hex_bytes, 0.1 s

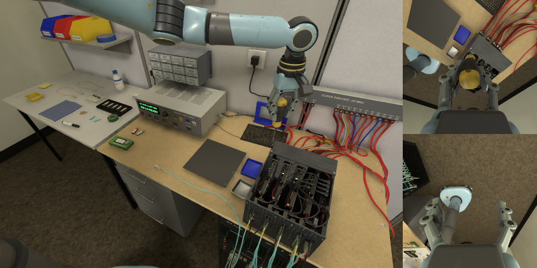R -120 363 -363, -5 100 3, -51 0 -86, 104. L 223 363 497, 0 100 0, 100 0 3, 32. Camera 1419, -4 65 76, 100 6 0

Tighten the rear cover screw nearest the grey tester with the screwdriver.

8008008008008008000007F480C803803803535FFF
